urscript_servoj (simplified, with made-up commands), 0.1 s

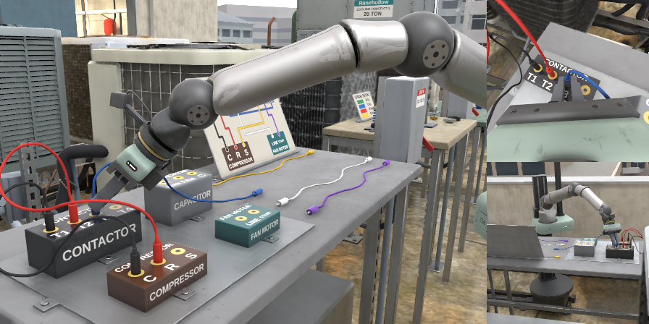R joints -23 62 -19 50 -1 27 26, 872 171 87, 70 -6 -71, -8 -100 0, 11. Torso joints 496. Base. Camera 641 851 328, 0 -97 -25, -100 0 1
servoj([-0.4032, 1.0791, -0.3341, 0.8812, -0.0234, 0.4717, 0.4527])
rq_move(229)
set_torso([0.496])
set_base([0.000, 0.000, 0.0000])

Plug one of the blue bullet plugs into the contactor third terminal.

servoj([-0.4054, 1.0740, -0.3364, 0.8867, -0.0243, 0.4676, 0.4542])
rq_move(255)
set_base([0.000, 0.000, -0.0002])
